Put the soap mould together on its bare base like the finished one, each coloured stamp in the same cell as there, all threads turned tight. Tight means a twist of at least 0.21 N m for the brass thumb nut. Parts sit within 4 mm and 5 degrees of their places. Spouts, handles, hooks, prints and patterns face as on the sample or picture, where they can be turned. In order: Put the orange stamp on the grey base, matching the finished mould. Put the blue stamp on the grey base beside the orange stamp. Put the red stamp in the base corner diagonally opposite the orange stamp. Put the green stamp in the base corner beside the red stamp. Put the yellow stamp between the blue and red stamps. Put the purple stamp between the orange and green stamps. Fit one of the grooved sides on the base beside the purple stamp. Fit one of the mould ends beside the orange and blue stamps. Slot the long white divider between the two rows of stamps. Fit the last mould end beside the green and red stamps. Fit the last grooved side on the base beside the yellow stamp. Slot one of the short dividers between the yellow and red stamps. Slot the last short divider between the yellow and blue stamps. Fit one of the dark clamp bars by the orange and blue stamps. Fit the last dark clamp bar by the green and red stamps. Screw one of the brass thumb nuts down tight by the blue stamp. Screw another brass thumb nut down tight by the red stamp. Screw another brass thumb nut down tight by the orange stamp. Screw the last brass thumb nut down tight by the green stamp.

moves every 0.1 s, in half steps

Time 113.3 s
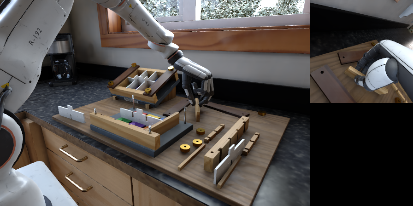C519 R541573454504600499599496485007t521552677i534580678m509580678r486557591l470556582e458472371

R499492498m499487494r499500496l501501496
R499482498i498488496r499500496
R495464496500502500500t502525491r500500496l501501497
R486448492500504500500r500501496l500501497
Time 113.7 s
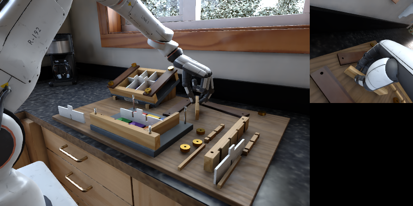C519 R541570454504600499599496484006t522553676i534580678m509580678r486557586l470557578e457471370

R467442488500506500500
R441450480500512500500r500501496l500501497
R419460475500518500500
R402466471498522501500i497488495r500501497l500501497
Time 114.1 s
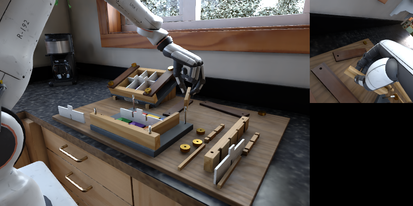C519 R529559451505600499597495476006t522553677i534580678m510580678r486558582l469558575e450465365

R394472469498524501500
R393474468498524501500r499502498l500501498
R393474468498522504500
R390472467498524504500
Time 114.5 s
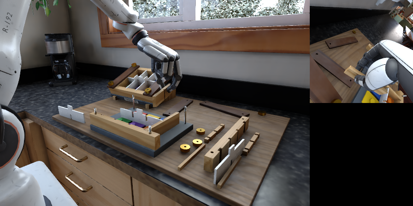C519 R507553445505600499591495459006t522553677i533580678m510580678r486560580l469559572e441460360

R390472467497524502500
R392472466497524502500
R401480470498522504500
R412492472498520504500
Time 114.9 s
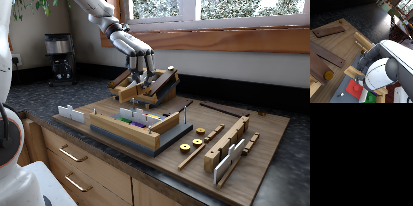C519 R484548439505600498583495444006t522553677i533580678m510580678r486560580l469560572e434457355

R431510477498516504500
R453532485498512504500
R475542490
R491536494
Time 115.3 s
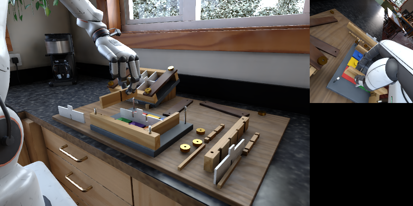C519 R473553436504600496578495437006t522553677i533580678m510580678r486560580l469560572e432458356

R497520495
R500508496
R501500497
hold
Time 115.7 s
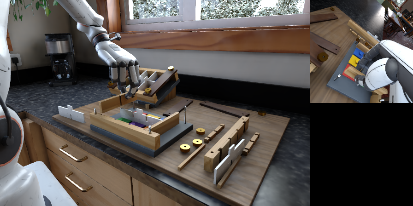C519 R472556435503600496578495437006t522553677i533580678m510580678r486560580l469560572e432458357

hold
R499502498
R499506498497498499500
R501510497496498500500
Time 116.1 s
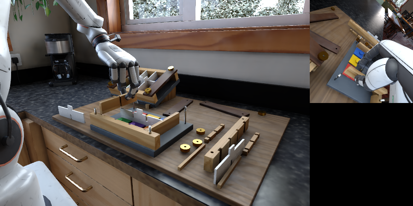C519 R472557435503600495578494438006t521553677i533580678m510580678r486560580l469560572e432458358

R502510499
R501508497
R501506497
hold
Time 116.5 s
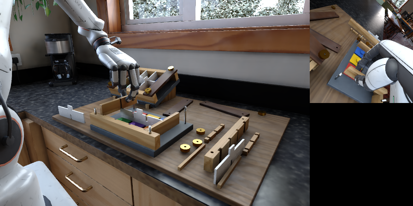C519 R472559435503600494578494438006t522553677i533580678m510580678r486560580l469560572e432459359

hold
hold
R501506497
R501514497
R500522496
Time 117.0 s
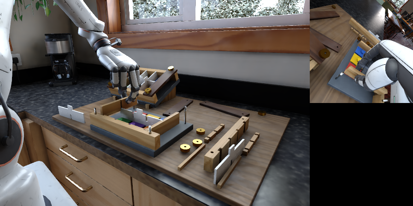C519 R472561435503600494578494438006t522553677i533580678m510580678r486560580l469560572e432459360

R499526498
R499524498
R501520497
R501514497
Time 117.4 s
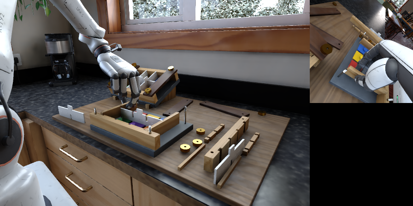C519 R472567435503600494578494438006t522553677i533580678m510580678r486560580l469560572e433460362

R501510497
R501504497
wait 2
Rt502519494i499491497m499490495
Rt501506498i500497499m500496498
